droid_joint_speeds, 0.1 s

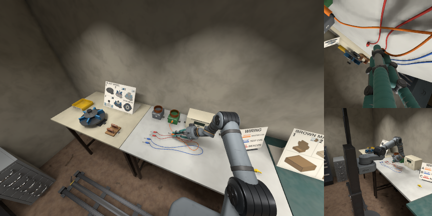R joints 15 -32 68 96 -65 -59 127, 595 312 68, 7 81 -58, -6 -58 -82, 16. Torso joints 858. Base. Camera 19 201 842, 71 29 -64, 37 -93 0

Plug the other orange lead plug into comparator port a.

[-0.01, 0.01, 0.01, -0.03, -0.01, 0.00, 0.02, 1.00, 0.000, 0.000, 0.000, 0.00]
